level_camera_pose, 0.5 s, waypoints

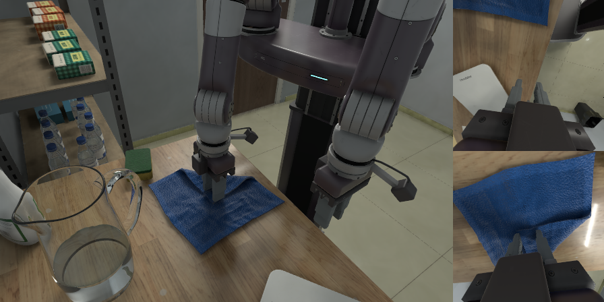R -15 505 493, 0 100 0, -57 0 82, 32. L 206 433 364, 1 100 1, 82 -1 57, 28. Camera 532, 2 62 79, 100 -3 0
R496626373500600500443500582032 L552608341501600501582499557028

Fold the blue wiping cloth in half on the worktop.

R494618374500600500432500574032 L549609341
